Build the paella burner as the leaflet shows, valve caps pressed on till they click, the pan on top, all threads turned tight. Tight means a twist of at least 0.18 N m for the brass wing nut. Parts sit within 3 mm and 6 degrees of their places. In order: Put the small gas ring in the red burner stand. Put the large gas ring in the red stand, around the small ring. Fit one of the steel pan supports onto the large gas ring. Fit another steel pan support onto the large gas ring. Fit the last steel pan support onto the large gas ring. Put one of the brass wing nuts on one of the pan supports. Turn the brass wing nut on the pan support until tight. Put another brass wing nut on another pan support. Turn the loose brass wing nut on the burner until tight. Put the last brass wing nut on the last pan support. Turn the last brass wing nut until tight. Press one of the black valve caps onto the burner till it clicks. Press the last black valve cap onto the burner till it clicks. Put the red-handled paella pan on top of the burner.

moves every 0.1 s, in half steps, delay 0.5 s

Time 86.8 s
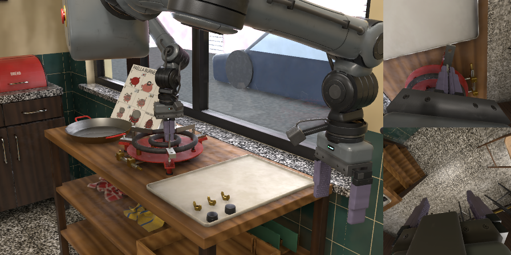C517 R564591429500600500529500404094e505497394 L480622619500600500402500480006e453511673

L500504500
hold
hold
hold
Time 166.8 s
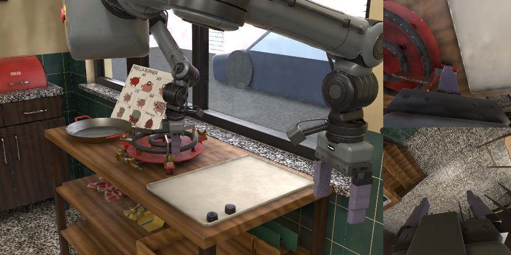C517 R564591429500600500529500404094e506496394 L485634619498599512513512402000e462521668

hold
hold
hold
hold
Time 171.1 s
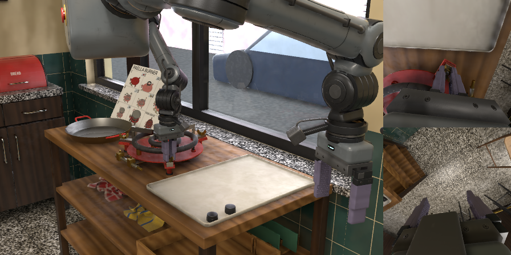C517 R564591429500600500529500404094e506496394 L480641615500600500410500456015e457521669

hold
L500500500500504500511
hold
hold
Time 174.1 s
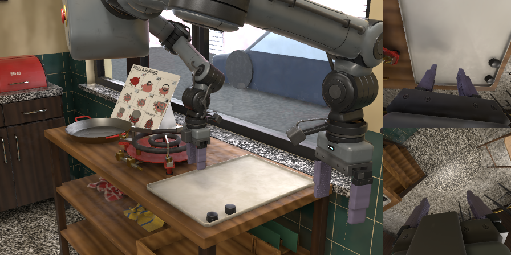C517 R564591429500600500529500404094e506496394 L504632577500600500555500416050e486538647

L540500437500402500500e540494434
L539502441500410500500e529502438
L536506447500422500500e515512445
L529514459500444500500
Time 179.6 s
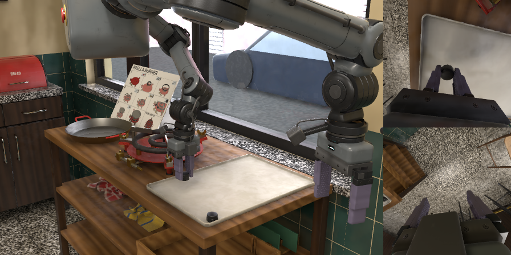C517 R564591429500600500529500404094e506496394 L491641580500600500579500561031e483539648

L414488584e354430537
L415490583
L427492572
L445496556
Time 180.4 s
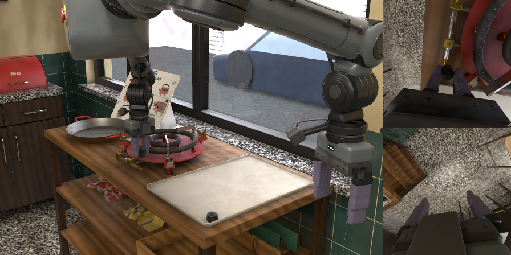C517 R564592429500600500529500404094e506496394 L451635620499600500579500561031e426511674

L500506500
L500504500
hold
hold
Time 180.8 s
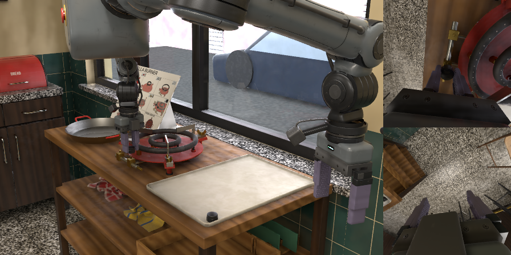C517 R564591429500600500529500404094e506496394 L445636626500600500579500561031e421508673

hold
hold
hold
hold
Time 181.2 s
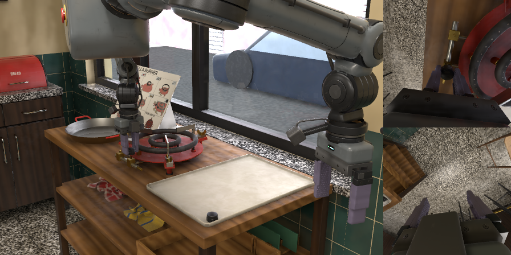C517 R564591429500600500529500404094e506496394 L445637626500600500579500561031e422509673

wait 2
L502502501
L502504501
L503506500
L501508498
L500510500
L499510502
L500510500
L500514500
L500500500
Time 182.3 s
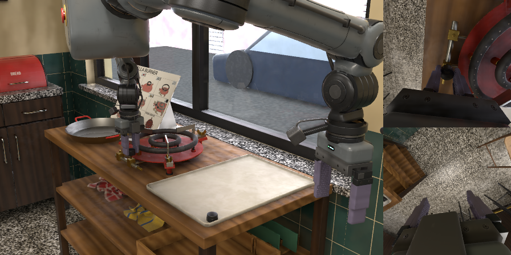C517 R564591429500600500529500404094e506496394 L445638626500600500579500561031e423510673

hold
hold
hold
hold
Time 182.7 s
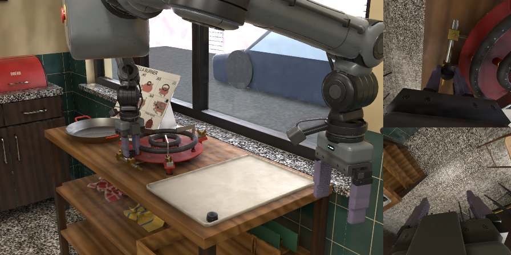C517 R564592429500600500529500404094e506496394 L445639626500600500579500561031e424511673

hold
hold
L500502500
L500504500
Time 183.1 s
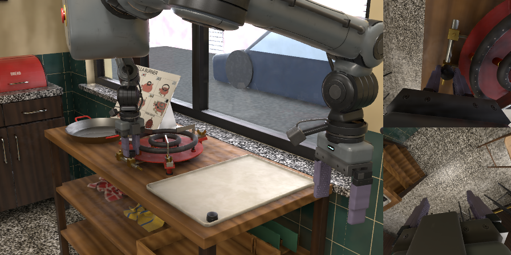C517 R564591429500600500529500404094e506496394 L445639626500600500579500561031e424511673

L500506500
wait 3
L498504499
L499504502
hold
L502506501
hold
L503504500
hold
L501504498
L501504496
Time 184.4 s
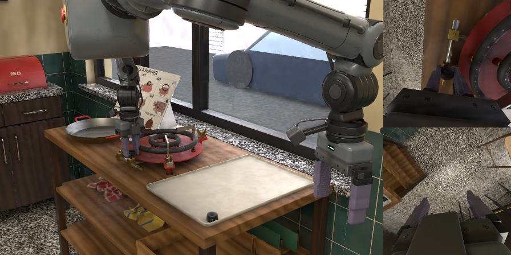C517 R564591429500600500529500404094e506496394 L445639626500600500579500561031e424511673

L500506497
hold
L498504496
L497504497
L496504499
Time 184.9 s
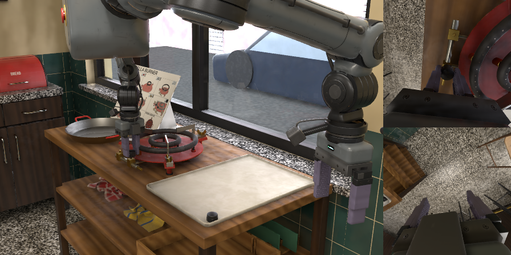C517 R564592429500600500529500404094e506496394 L445639626500600501579500561031e424511673

L496506502
hold
L499502502
L500500500
L500502500
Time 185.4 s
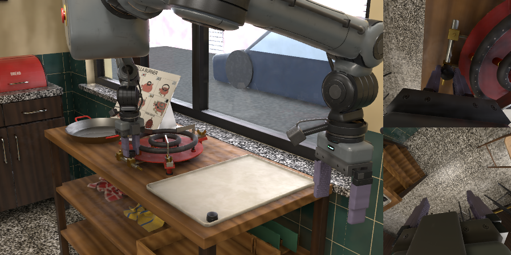C517 R564592429500600500529500404094e506496394 L445639626500600500579500561031e424511673

L500504500
L500506500
L500506500
L500504500498500499500
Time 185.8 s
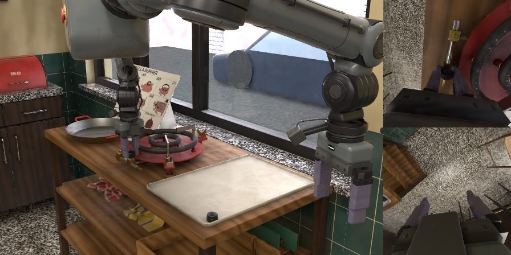C517 R564591429500600500529500404094e506496394 L444640626500600500579500561031e424511673

L500504500
L499506502
L500506500
L500508500
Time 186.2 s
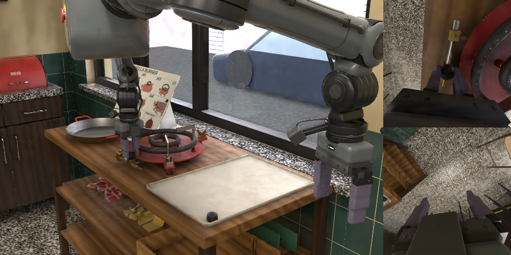C517 R564591429500600500529500404094e506496394 L444641626500600500579500561031e424512673

hold
L500506500
hold
L500504500
hold
L500500500
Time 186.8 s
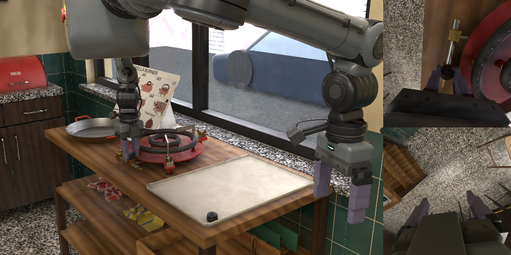C517 R564592429500600500529500404094e506496394 L444642626500600500579500561031e425512673

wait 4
L500506500
L500512500
L500516500
L500518500e503514497
L500518500
L498520499
hold
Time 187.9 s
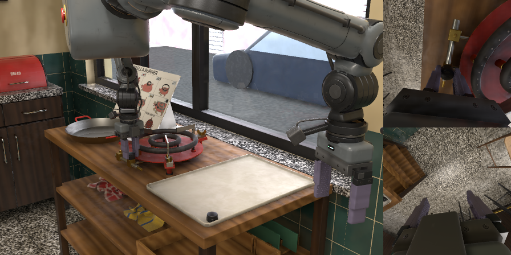C517 R564591429500600500529500404094e506496394 L444642626500600500579500561031e425512673

hold
L500510500
L500504500
L500500500
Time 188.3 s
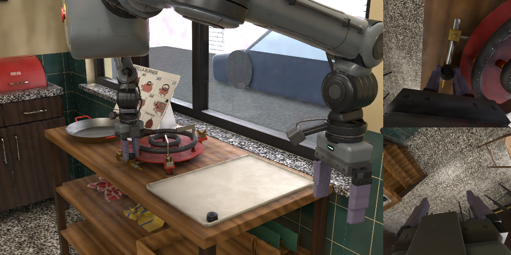C517 R564592429500600500529500404094e506495394 L445642626500600499579500561031e424513673

L500498500
hold
hold
L500498500500500500516
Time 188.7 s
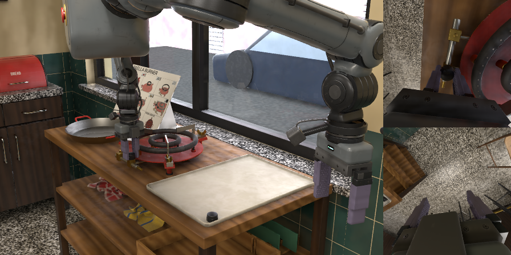C517 R564592429500600500529500404094e506495394 L445642626500600499579500561031e424513673

hold
hold
hold
hold
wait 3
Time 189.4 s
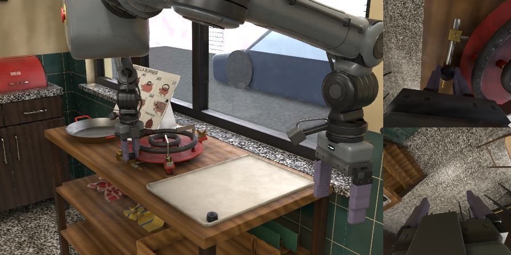C517 R564591429500600500529500404094e506495394 L445642626500600499579500561031e424513673

L500498500
L500496500
L500490500
L500480500
L501474498
L505470491
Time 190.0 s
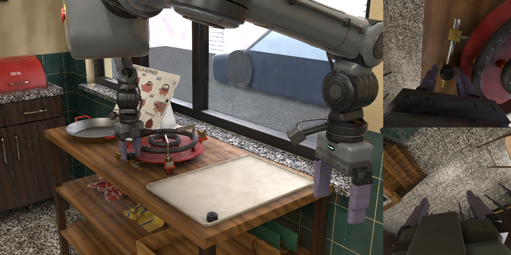C517 R564591429500600500529500404094e506495394 L445642626500600499579500561047e424512673

L520474473500500500492
L538484448
L556492427
L567498410
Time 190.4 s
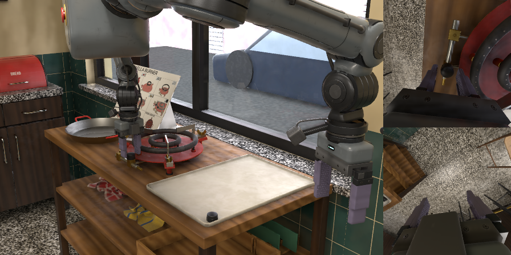C517 R564591429500600500529500404094e506495394 L445638626500600500579500561047e422510673

L572500404e620584478
L572500401e634586461
L572500404e636582444
L571502403
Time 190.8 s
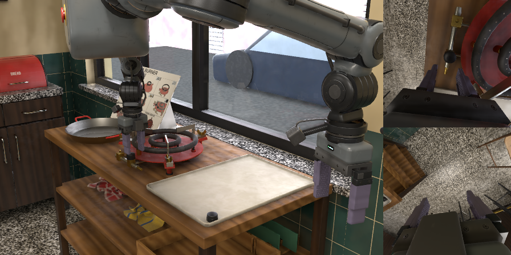C517 R564591429500600500529500404094e506495394 L450634618500600500579500561044e424511673

L572500404
L571500403
L571500403e612536401
L572500401e628502393
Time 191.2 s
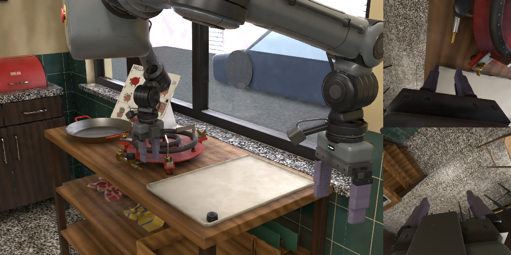C517 R564591429500600500529500404094e506496394 L466634597501600499579500561039e448529668

L572500401e624480390
L571500403e602474390
L571500403e574484393
L571498403e563478394
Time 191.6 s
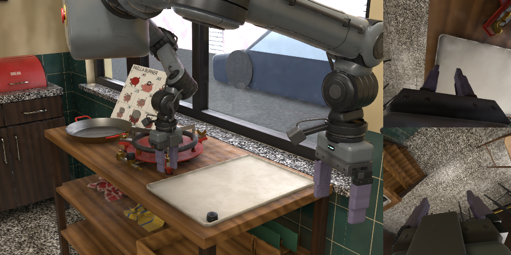C517 R564591429500600500529500404094e506496394 L484634572500600499579500561039e480545645

L564500410e548478402
L556506427e527490421
L538514451
L523520472500500500500
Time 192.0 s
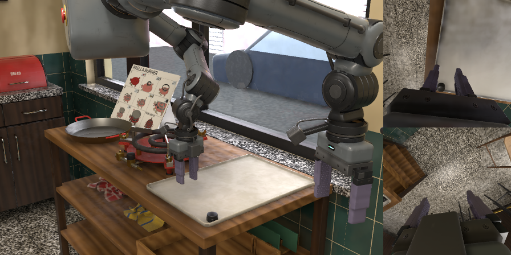C517 R564591429500600500529500404094e506496394 L498634554500600500579500561039e499542626

L513522487
L508520494
L505516497
L503510497
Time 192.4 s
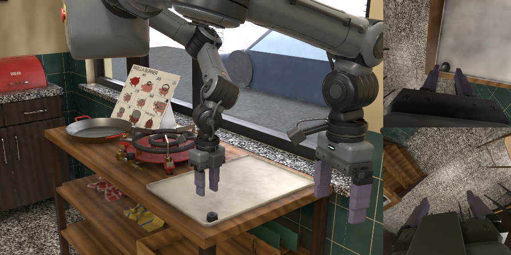C517 R564591429500600500529500404094e506495394 L511635535500600500579500561039e509538605

hold
hold
hold
L500504500
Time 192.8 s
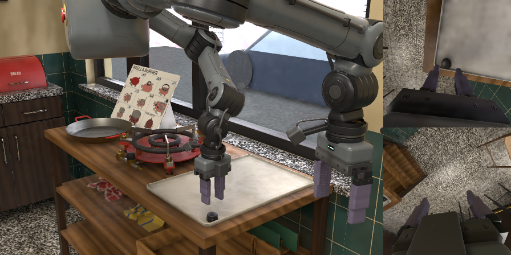C517 R564591429500600500529500404094e506495394 L514640532500600500579500561039e509540600

L498508499
L497518497
L498528499
L498534499
L497534500
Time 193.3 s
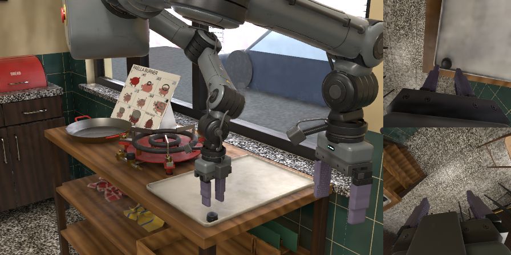C517 R564591429500600500529500404094e506495394 L514640532500600500579500561039e509541599

L497532500
L500528500
L500520500
L500512500
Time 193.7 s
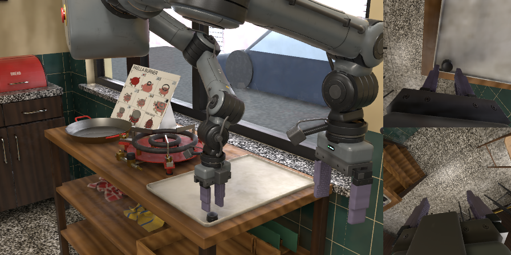C517 R564591429500600500529500404094e506495394 L513646532500600500579500561039e507543598

hold
hold
L500500500500500500462
L500500500
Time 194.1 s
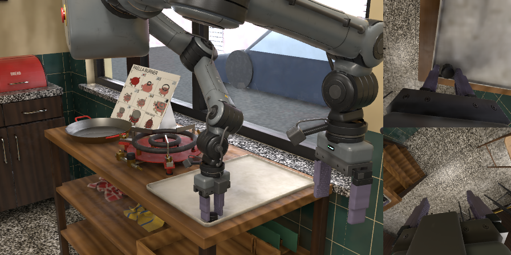C517 R564591429500600500529500404094e506495394 L513652532500600500579500561039e506546597

hold
hold
hold
hold
L500492500
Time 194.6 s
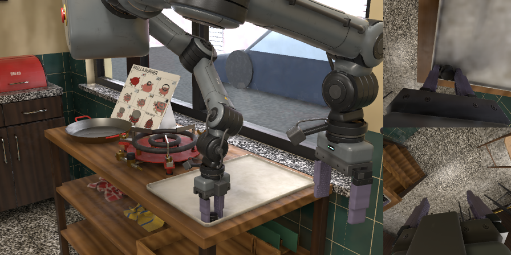C517 R564591429500600500529500404094e506495394 L513653532500600500579500561035e505546596

L500482500
L502460501e515480510
L499438502e521470515
L495428509
L486432520
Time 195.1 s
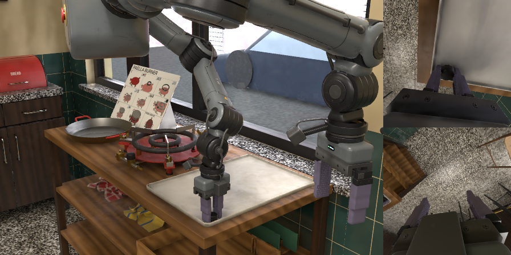C517 R564591429500600500529500404094e506495394 L513653532500600500579500561031e505546596

L467452546
L447476573
L431492591e475494592
L425500599e466492597
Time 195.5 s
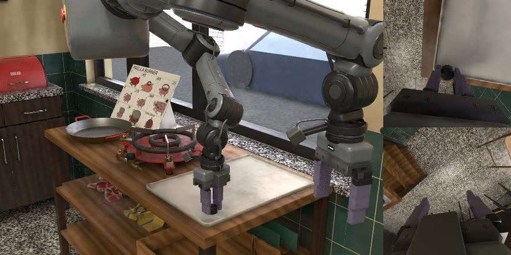C517 R564591429500600500529500404094e506496394 L513642532501600500579500561031e509541600

L422502602e455492601
L422502602e447490601
L424502600e438486602
L425500602e427480603
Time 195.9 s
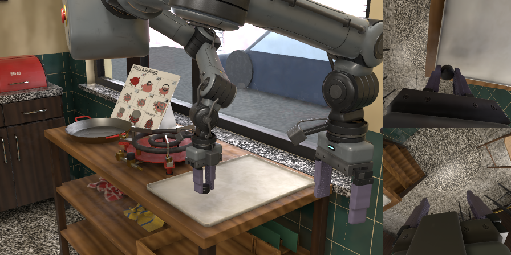C517 R564591429500600500529500404094e506496394 L506633542501600500579500561031e508539611

L425500602e413472604
L424500600e397462601
L424500600e379452597
L425500602e363442589
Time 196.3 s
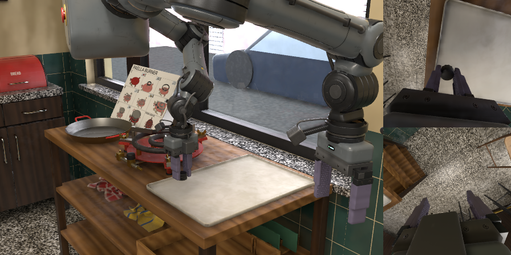C517 R564591429500600500529500404094e506496394 L490633564501600500579500561031e499537633

L424502603e349436574
L424500600e338432557
L426500597e321436533
L428500596e325438510
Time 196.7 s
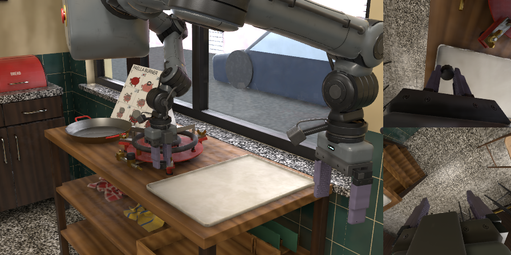C517 R564591429500600500529500404094e506496394 L473633587500600500579500561031e480531656

L427500600e352432493
L428500602
L434502591
L446506574e456462490
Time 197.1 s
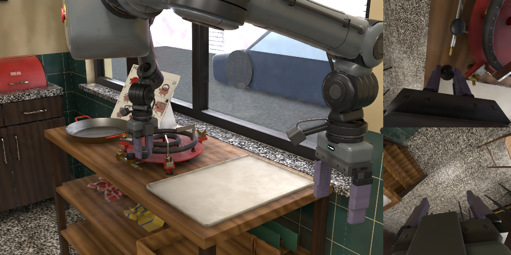C517 R564592429500600500529500404094e506496394 L457633609500600500579500561031e448517672

Re500500500 L464510546e487482497
L486512520
L496514505
L500512500
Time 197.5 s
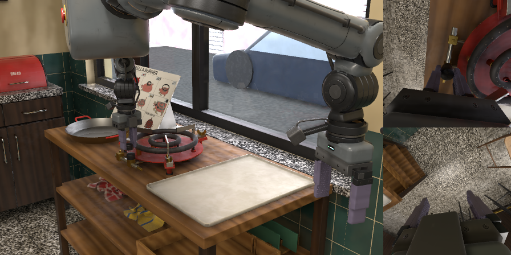C517 R564591429500600500529500404094e506496394 L441633631500600500579500561031e415503672

L500508500
L500504500
hold
hold
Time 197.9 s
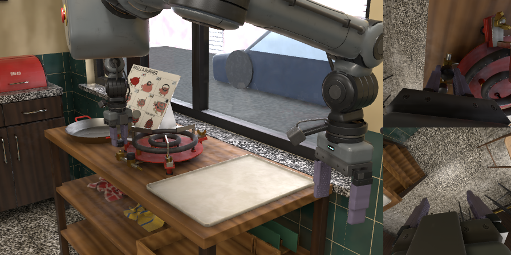C517 R564592429500600500529500404094e506496394 L432635642500600500579500561031e410498671

hold
hold
hold
hold
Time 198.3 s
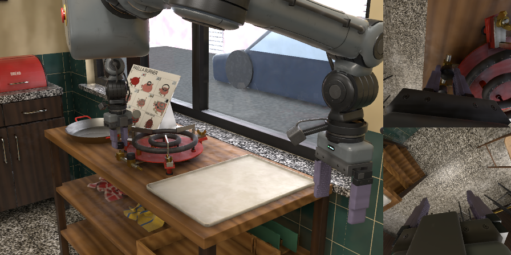C517 R564591429500600500529500404094e506496394 L432637642500600500579500561031e411499672

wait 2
L500502500
L502506501
L502508501
L500510500
L500510500
L500510500
L500510500
L500512500
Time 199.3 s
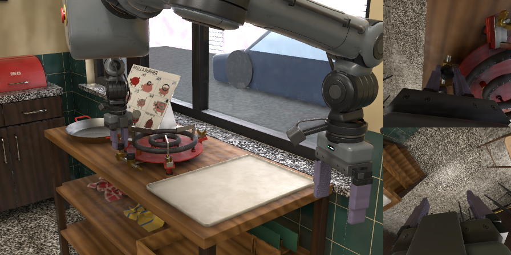C517 R564591429500600500529500404094e506496394 L433638642500600500579500561031e412500672

L500508500
L500506500
L500504500
hold
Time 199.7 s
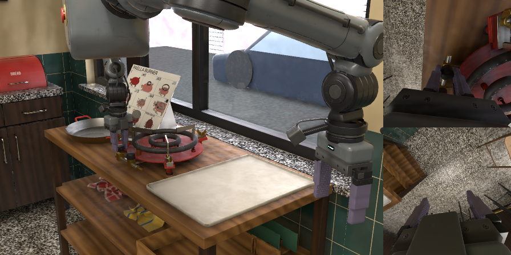C517 R564591429500600500529500404094e506496394 L432641642500600500579500561031e414502672

hold
L500506500
L500510500
L500514500
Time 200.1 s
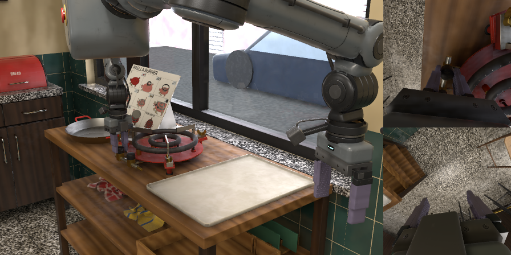C517 R564592429500600500529500404094e506496394 L432642642500600500579500561031e415503672

L500518500
L500520500
hold
L500518500
hold
L500510500
L501504498
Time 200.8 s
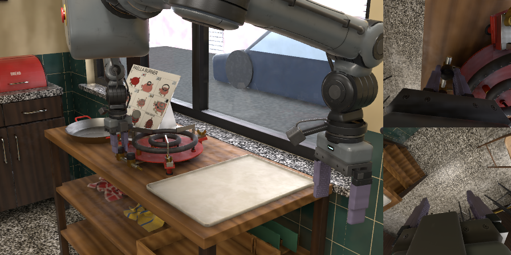C517 R564592429500600500529500404094e506496394 L432642642500600500579500561031e415504672

L500500500
L502498501
hold
hold
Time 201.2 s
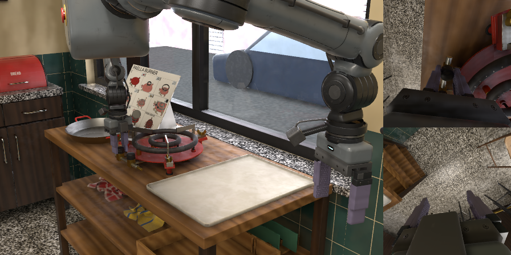C517 R564592429500600500529500404094e506496394 L432642642500600500579500561031e415504672

L500498500500500500515
hold
hold
hold
hold
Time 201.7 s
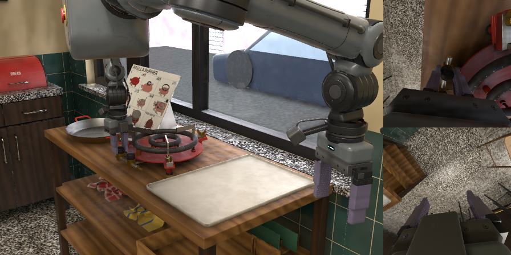C517 R564591429500600500529500404094e506496394 L432642642500600500579500561031e415504672

hold
L500500500
hold
L500498500
L500494500
L500486500
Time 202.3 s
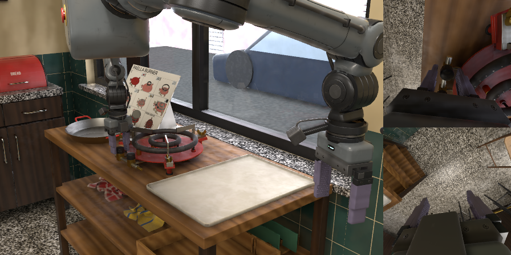C517 R564591429500600500529500404094e506496394 L432642642500600500579500561046e415504672

L502474501
L500466503499504502500
L497464510497510503500
L493470530496526507469
L487480559493550515500
L482490581492570522500
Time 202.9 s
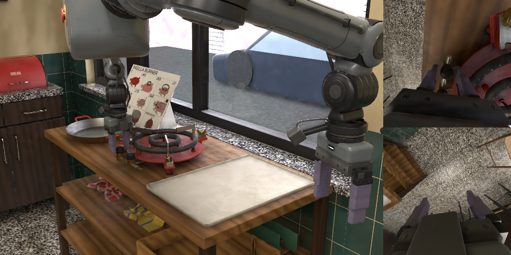C517 R564591429500600500529500404094e506496394 L432640642500600500579500561046e414502672

L477496596494582526500
L475498604497586529500
L476500610501588530500
L477500611507590529500
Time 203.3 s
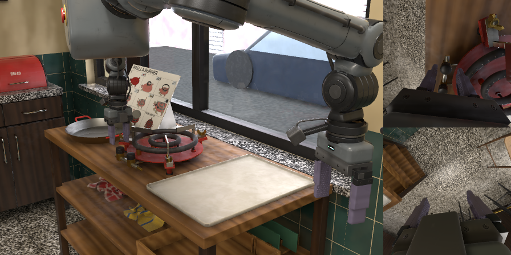C517 R564591429500600500529500404094e506496394 L432633645497600498585503553046e408495671

L479498613511590527500
L481500604515582523500
L484504591517568517500
L486508564514548512500
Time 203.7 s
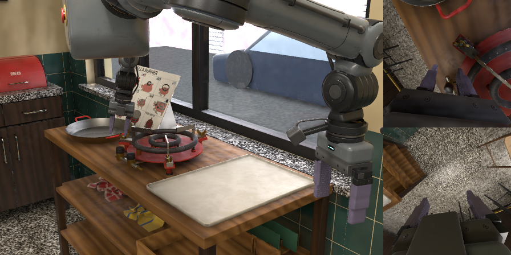C517 R564591429500600500529500404094e506496394 L427632666478598501597522496044e410496671

L486514532506526505500
L487520513503510503500
L489520504
L492514501501500498500
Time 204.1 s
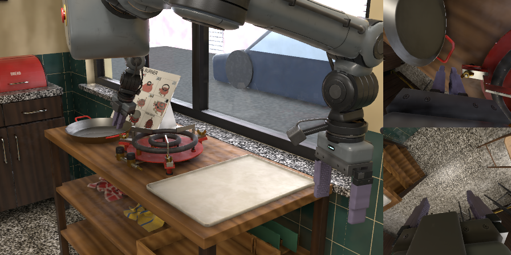C517 R564591429500600500529500404094e506496394 L423631690468591526570542442015e414499672

L494508501
hold
hold
L500500500
